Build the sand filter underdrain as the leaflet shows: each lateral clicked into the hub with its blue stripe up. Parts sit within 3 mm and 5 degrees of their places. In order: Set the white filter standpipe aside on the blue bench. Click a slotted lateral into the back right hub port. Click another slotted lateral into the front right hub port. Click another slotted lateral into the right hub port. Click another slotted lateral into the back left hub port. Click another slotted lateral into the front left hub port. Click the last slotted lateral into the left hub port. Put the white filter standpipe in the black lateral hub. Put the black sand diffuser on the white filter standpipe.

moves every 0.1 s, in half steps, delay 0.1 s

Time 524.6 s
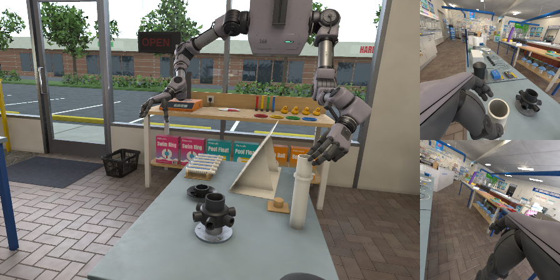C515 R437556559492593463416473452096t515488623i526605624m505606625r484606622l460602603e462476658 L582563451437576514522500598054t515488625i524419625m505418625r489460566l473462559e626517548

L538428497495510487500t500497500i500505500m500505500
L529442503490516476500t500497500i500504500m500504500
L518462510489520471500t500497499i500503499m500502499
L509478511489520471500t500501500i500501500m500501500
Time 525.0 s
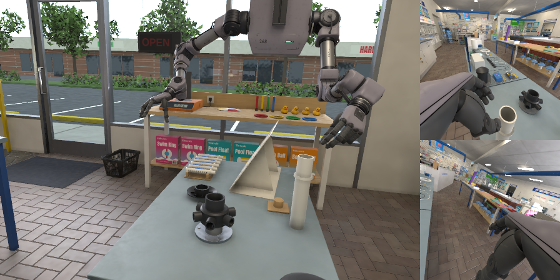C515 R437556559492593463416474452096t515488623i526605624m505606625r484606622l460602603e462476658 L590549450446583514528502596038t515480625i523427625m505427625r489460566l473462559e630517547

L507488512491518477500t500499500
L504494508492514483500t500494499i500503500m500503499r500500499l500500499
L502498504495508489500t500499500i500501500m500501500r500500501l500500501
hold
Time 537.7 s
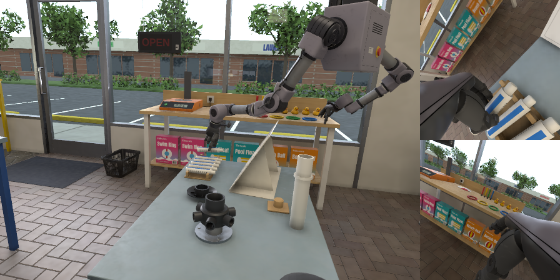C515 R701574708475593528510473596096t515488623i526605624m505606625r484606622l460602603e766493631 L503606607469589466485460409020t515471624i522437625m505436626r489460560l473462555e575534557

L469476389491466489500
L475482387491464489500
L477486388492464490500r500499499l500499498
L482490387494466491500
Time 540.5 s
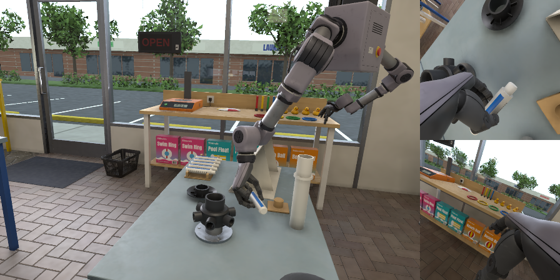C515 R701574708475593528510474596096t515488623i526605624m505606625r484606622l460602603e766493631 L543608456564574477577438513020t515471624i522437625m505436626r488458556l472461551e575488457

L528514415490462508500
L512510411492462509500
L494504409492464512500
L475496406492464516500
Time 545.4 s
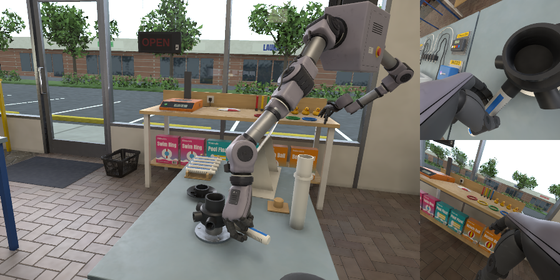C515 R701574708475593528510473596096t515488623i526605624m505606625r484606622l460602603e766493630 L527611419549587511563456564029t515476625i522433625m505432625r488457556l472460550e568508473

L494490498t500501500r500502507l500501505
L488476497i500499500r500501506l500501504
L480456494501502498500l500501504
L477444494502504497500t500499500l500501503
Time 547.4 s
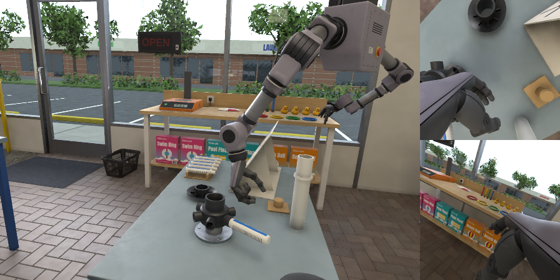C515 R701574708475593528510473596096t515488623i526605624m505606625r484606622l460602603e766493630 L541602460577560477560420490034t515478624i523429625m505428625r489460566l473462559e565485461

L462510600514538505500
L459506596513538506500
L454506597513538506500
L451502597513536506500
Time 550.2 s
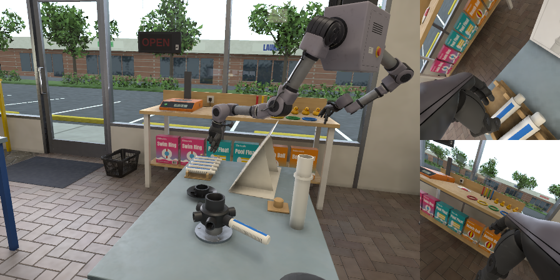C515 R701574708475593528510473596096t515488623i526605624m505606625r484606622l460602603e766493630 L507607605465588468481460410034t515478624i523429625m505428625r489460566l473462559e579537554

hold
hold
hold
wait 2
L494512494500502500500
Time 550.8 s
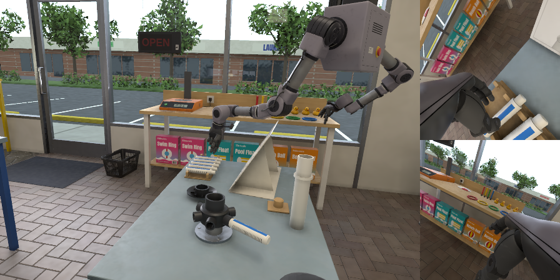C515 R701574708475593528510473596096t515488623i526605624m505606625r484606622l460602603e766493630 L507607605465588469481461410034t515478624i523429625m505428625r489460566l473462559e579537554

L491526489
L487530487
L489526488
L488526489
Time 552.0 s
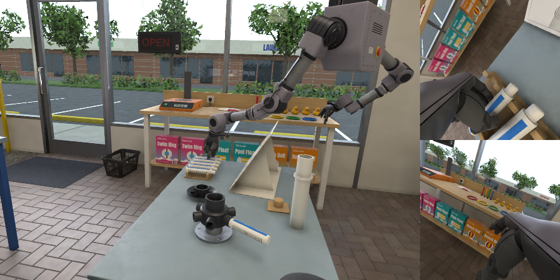C515 R701574708475593528510473596096t515488623i526605624m505606625r484606622l460602603e766493630 L503618601465588469480461410024t515475625i522436626m505435626r489460566l473462559e574534556

Lt503474491i499509496m500510495r500500497l500500497
L500498500t504467487i499514495m500514493
L500486500t504470488r500500497l500500497
L500470500m500515494r500500497l500500498
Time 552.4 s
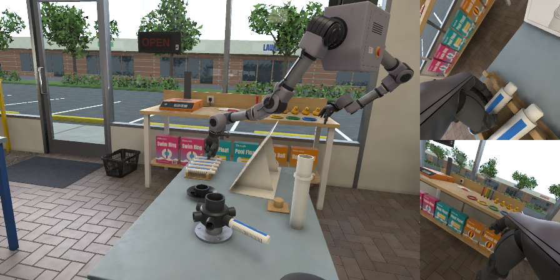C515 R701574708475593528510473596096t515488623i526605624m505606625r484606622l460602603e766493630 L503618601465588469480461410020t515471624i522436625m505436625r489460563l473462557e574534556

L497452501l500500498
L489442495499502497500t503471489i499515495r500500497l500500498
L465442481498508496500
L441452462496516495500r500499497l500499498
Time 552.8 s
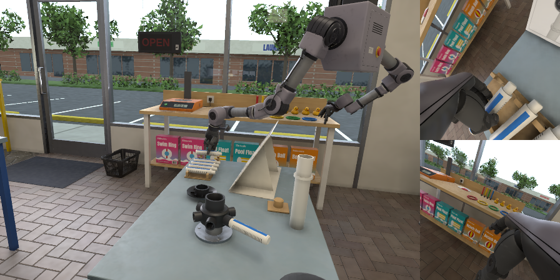C515 R701574708475593528510473596096t515488623i526605624m505606625r484606622l460602603e766493630 L501608600465589470478461411020t515471624i522436625m505435625r489460559l473462554e575536552

L439466437495520497500
L452480417498524499500
L466490404500526500500r500499499l500499499
L468490401500526500500
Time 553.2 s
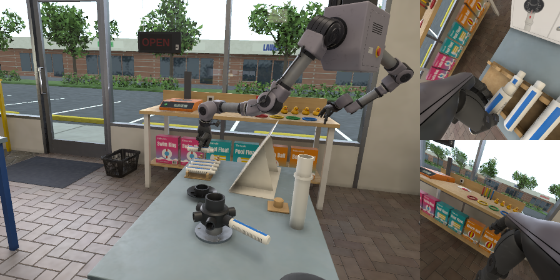C515 R701574708475593528510474596096t515488623i526605624m505606625r484606622l460602603e766493631 L490602587462589474464459416020t515471624i522436625m505435625r488459557l473461552e566533544

L467488405502526501500
L471490415503524499500r500499499l500499499
L478494432501518498500
L484496453501512498500
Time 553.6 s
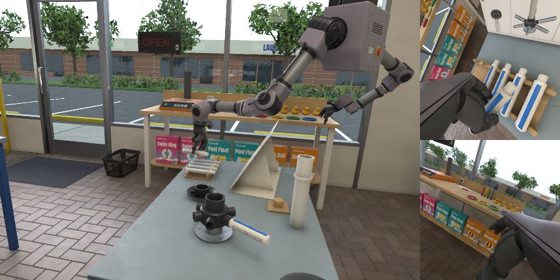C515 R701574708475593528510474596096t515488623i526605624m505606625r484606622l460602603e766493631 L484600569458589482450460423020t515471624i522436625m505435625r488458556l472460551e561531528

L493498478
L497498491
hold
hold
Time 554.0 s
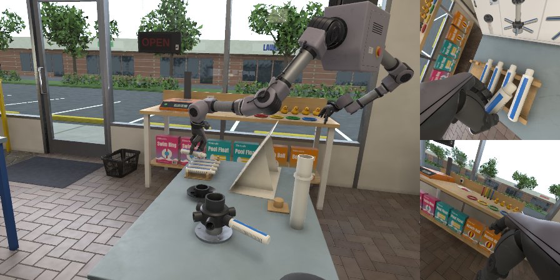C515 R701574708475593528510473596096t515488623i526605624m505606625r484606622l460602603e766493630 L482599564457589484447461425020t515471624i522436625m505435625r488457556l472460551e558529523

hold
B504500505
B510501514
B517503525
B524504535
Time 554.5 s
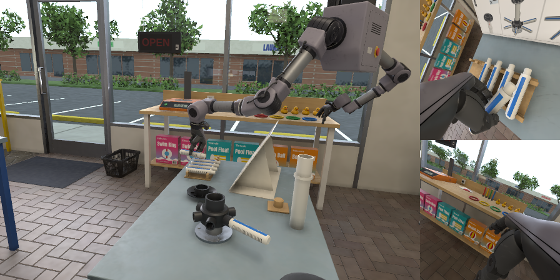C515 R696574711474593528507473596096t515488623i526605624m505606625r484606622l460602603e764493633 L481599562458589482449461423020t515471624i522436625m505435625r488457556l472460551e558529523

B531505544
L499500502 B537506553
B543508561
B548509568
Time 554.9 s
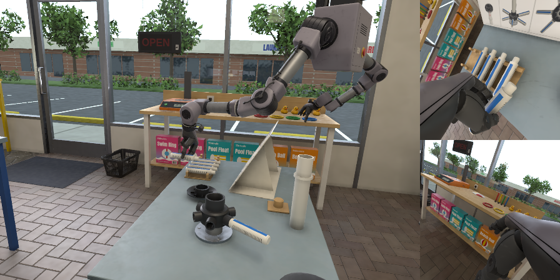C515 R665574723471593524495473596096t515488623i526605624m505606625r484606622l460602603e745493653 L472599547461589477460461417020t515471624i522436625m505435625r488457556l472460551e554529519

B552510574
B555511579
B557512582
B558512584
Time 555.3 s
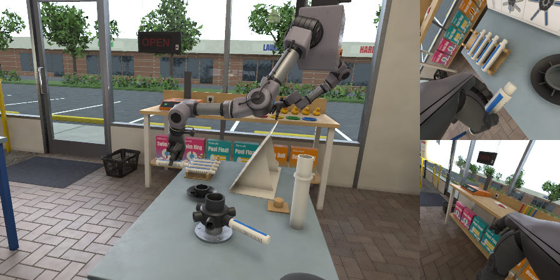C515 R612574734466593517474473593096t515488623i526605624m505606625r484606622l460602603e707493681 L461599520466589469478461411020t515471624i522436625m505435625r488457556l472460551e547529511

B559512586
B559512586
B558512584
B555511579
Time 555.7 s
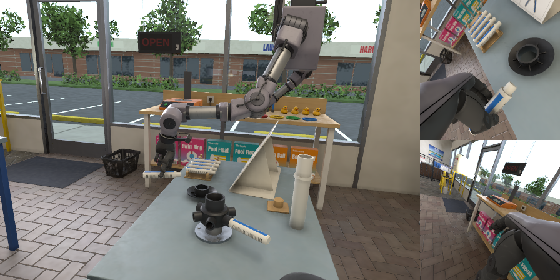C515 R550574732463593508452473584096t515488623i526605624m505606625r484606622l460602603e655493704 L456599488475589462501461408020t515471624i522436625m505435625r488457556l472460551e542529499

L501500498498500499500 B551510574
B549509570
B545508564
B538507555
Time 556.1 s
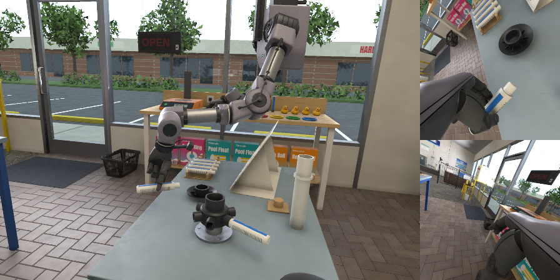C515 R499574718462593500436473572096t515488623i526605624m505606625r484606622l460602603e606493713 L458599459484589457520461410020t515471624i522436625m505435625r488457556l472460551e540529489

B533506548
B526504538
B519503528
B512502518
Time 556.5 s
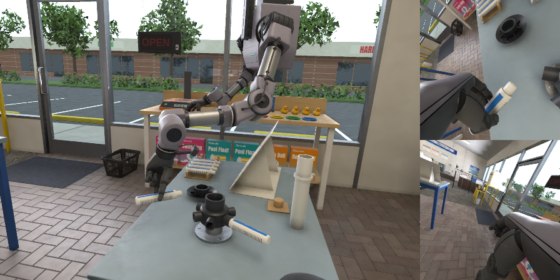C515 R470574704462593496427473563096t515488623i526605624m505606625r484606622l460602603e574493713 L462599442489589455531460414020t515471624i522436625m505435625r488457556l472460551e539529482

hold
hold
hold
hold
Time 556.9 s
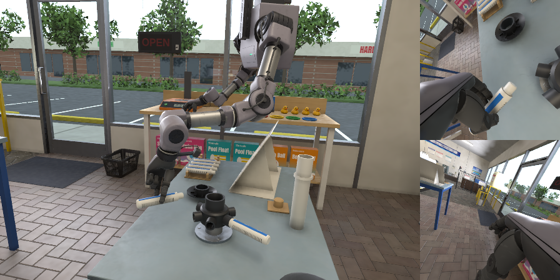C515 R466574701463593495426474562096t515488623i526605624m505606625r484606622l460602603e567493712 L463599440490589455533460414020t515471624i522436625m505435625r488457556l472460551e540529480

hold
L499508480499504502500
L501520460499510504500
L509534441500516507500
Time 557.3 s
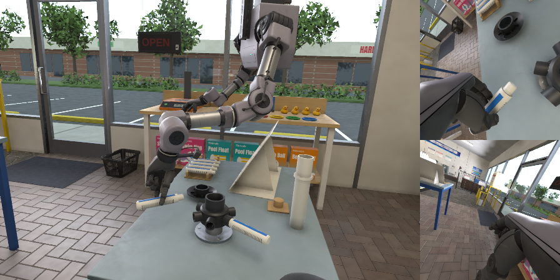C515 R466574702463593495426473562096t515488623i526605624m505606625r484606622l460602603e567493712 L463600438489589455532460414020t515471624i522436625m505435625r488457556l472460551e539529480

L518544437500516507500
L526544462501512506500
L527536489
L518524502
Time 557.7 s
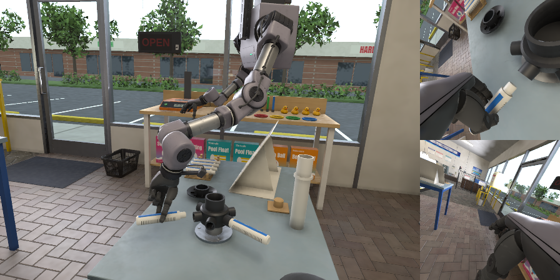C515 R465574701462593495426473562096t515488623i526605624m505606625r484606622l460602603e567493712 L467609428481588457525462411020t515471624i522436625m505435625r488457556l472460551e532524476

hold
hold
L500498500
hold
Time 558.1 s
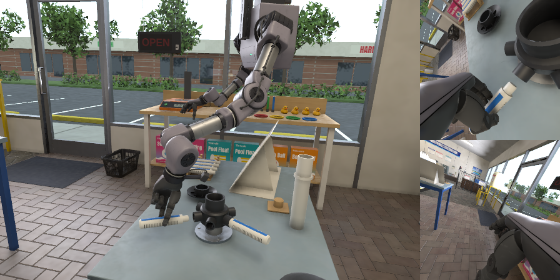C515 R465574701462593495426473562096t515488623i526605624m505606625r484606622l460602603e567493712 L468611428481588457525462411020t515471624i522436625m505435625r488457556l472460551e533524477

hold
hold
L511500502497498498500
L520500506495496497500
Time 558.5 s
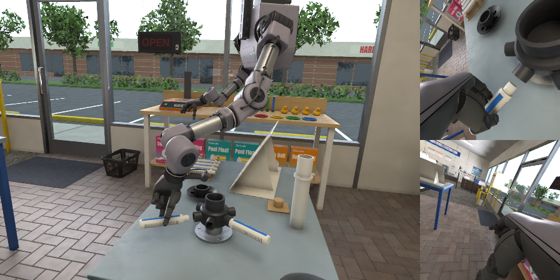C515 R465574701462593495426473562096t515488623i526605624m505606625r484606622l460602603e567493712 L468611428481588457525462411020t515471624i522436625m505435625r488457556l472460551e533524477

L526502508
L520500506
L517498504
L518500505
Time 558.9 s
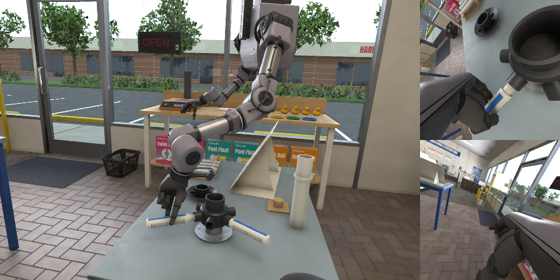C515 R465574701462593495426473562096t515488623i526605624m505606625r484606622l460602603e567493712 L473611430483588455526460412020t515471624i522436625m505435625r488457556l472460551e541527477

L522500507
L519500508
L517500507
L518500505
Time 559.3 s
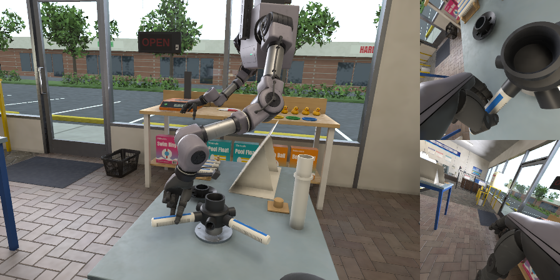C515 R465574701462593495426473562096t515488623i526605624m505606625r484606622l460602603e567493712 L477610431483587455526460412020t514471624i522436625m505435625r488457556l472460551e547528476

L524502507
L529504507499500497500t505472489m500516493
Lt505471488m500515493
hold
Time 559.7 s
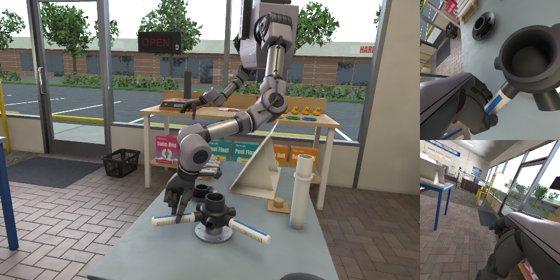C515 R465574701462592495426473562096t515488623i526605624m505606625r484606622l460602603e567493712 L477610431482587454526459413020t512471624i522436625m505435626r488457556l472460551e550528476

L514504505
L504504501
L497502498
L491502496
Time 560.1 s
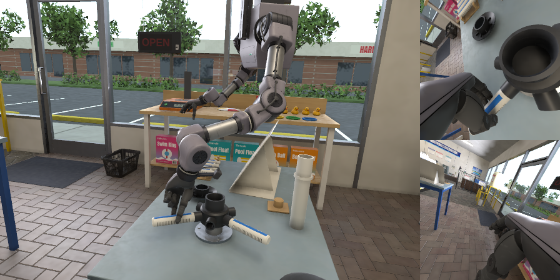C515 R465574701462593495426473562096t515488623i526605624m505606625r484606622l460602603e567493712 L477610431483587454526459412020t513471624i522436625m505435625r488457556l472460551e549528476

L491502496
L492500497
hold
hold
L497500498t501485496i499507498m500507498
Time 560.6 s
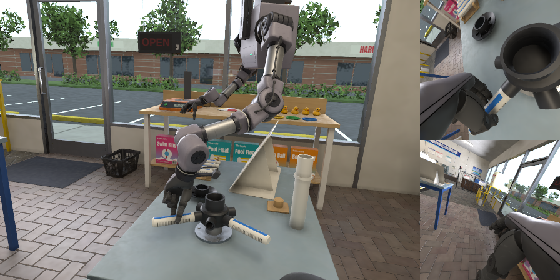C515 R466574701463593495426473562096t515488623i526605624m505606625r484606622l460602603e567493712 L477611431484588455525459412020t514471624i522437625m505436625r488457556l472460551e546528476

L500500500t499500500i500501500m500501500
Lt500501500i500499500m500499500
hold
Lt501500500i500499500m500499500
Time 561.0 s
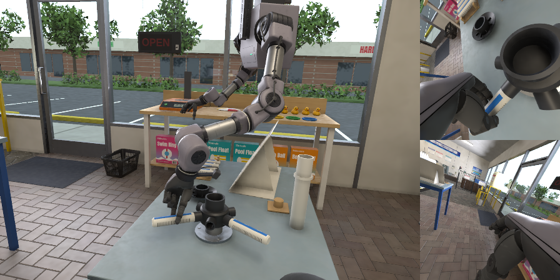C515 R466574701462593495426473562096t515488623i526605624m505606625r484606622l460602603e567493712 L477611431483587454526459412024t513473624i522435625m505434625r488457556l472460551e547528476

Li500499500m500499500
Lt500504500i500495500m500495500r500500501
Lt501505500i501494500m500494500r500502505l500501504
Li500496500m500496500r500501505
Lt501502500i500498500m500499500r500501505l500501504
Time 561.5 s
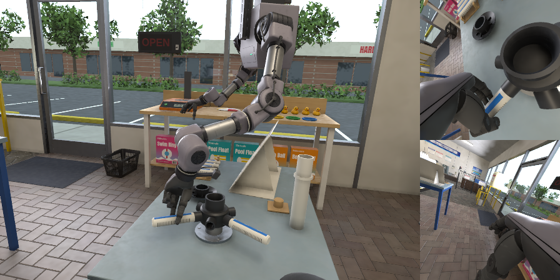C515 R465574701462593495426473562096t515488623i526605624m505606625r484606622l460602603e567493712 L477611431483587454526459412033t514477624i523430625m505429625r488459559l472461553e547528476

L502492504r500501505l500501504
L505480511t500499500r500501505l500501504
L508464517l500501503
L510454524
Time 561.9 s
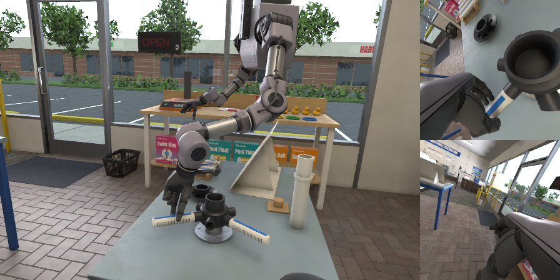C515 R465574701462593495426473562096t515488623i526605624m505606625r484606622l460602603e567493712 L477608432483587454526459412034t515478624i523429625m505429625r489460565l473462558e549528476

L516450540500504500500
L525456560502508501500l500500501
L535470580501512503500
L543486590502516504500
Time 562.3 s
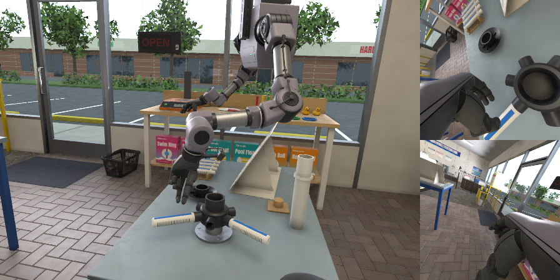C515 R465574701463593495426474562096t515488623i526605624m505606625r484606622l460602603e567493712 L481598442481587455523459412034t515477624i523429625m505429625r489460566l473462559e562527473

L550498594502518504500
L551498595503520502500
L554498595503520502500
L555500590505518503500
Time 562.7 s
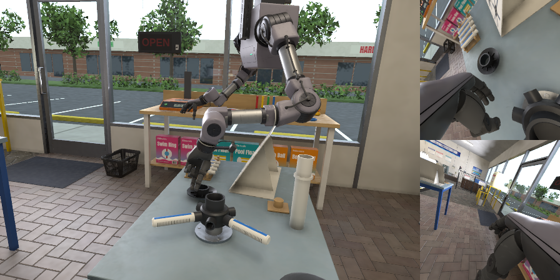C515 R466574701463593495426474562096t515488623i526605624m505606625r484606622l460602603e567493712 L491597462473587459512460409034t515477624i523429625m505429625r489460566l473462560e578527476

L554500585505518503500
L552500581505516503500
L543498568505514503500
L531498550504510501500
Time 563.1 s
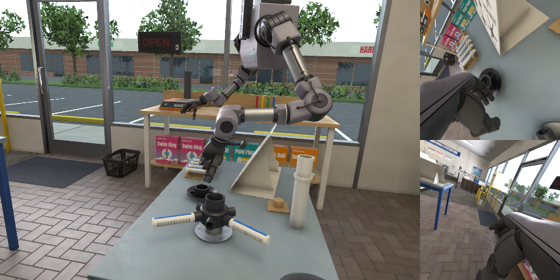C515 R465574701463593495426473562096t515488623i526605624m505606625r484606622l460602603e567493712 L501596479466587465502463407034t515477624i523429625m505429625r489460566l473462560e591527483

L518498527503506499500
hold
hold
hold
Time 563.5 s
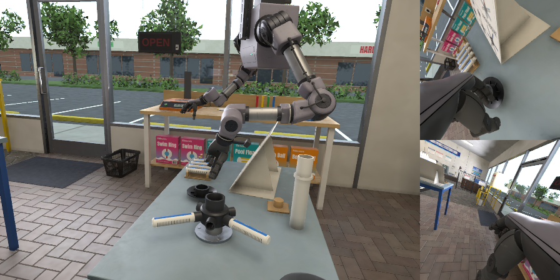C515 R465574701462593495426473562096t515488623i526605624m505606625r484606622l460602603e567493712 L505596484465588467498464407034t515477624i523429625m505429625r489460566l473462560e596527486

hold
B500497499
B502488496
B504475492
B506463487
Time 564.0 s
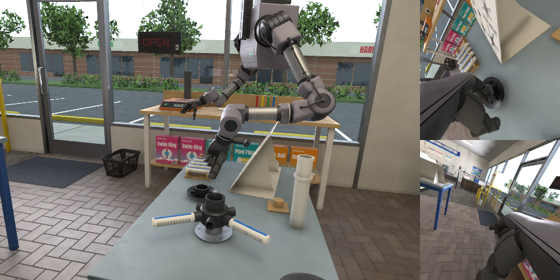C515 R466574703463593495426474562096t515488623i526605624m505606625r484606622l460602603e567493714 L504596485465588467498464407034t515477624i523429625m505429625r489460566l473462560e595527488

B507452484
B509443481
B510436479
B510434478
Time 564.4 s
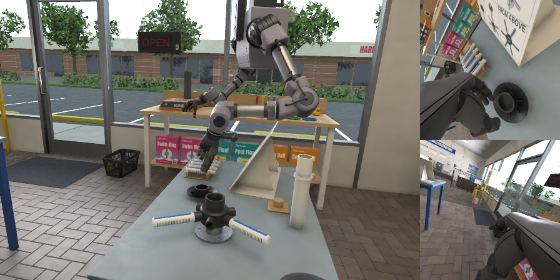C515 R466574725462593496429474565096t515488623i526605624m505606625r484606622l460602603e567493732 L495596506464588469494464407034t515477624i523429625m505429625r489460566l473462560e586527504

B510433477
B509434478
B509439480
B508445482
